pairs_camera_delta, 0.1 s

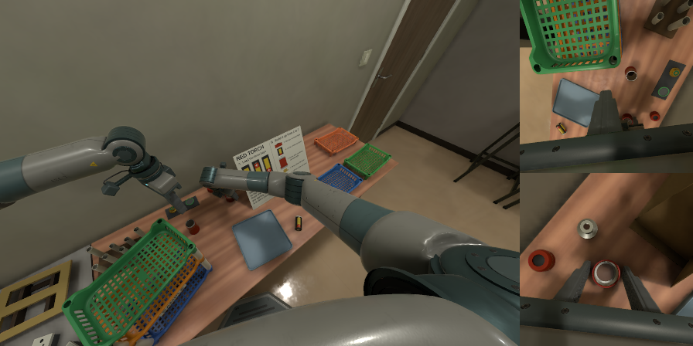R -153 117 899, 14 39 91, 91 31 -27, 62. L -257 118 569, 16 69 71, -84 -28 46, 0. Base. Camera 776, 0 -66 -75

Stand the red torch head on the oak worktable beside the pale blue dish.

R: position x=+0 y=+2 z=+3 rotation rx=+0.1 ry=-0.1 rz=+0.0 | L: position x=+0 y=+0 z=+0 rotation rx=+0.0 ry=+0.0 rz=+0.1 | base forward=+0 left=+0 turn_left=+0.0
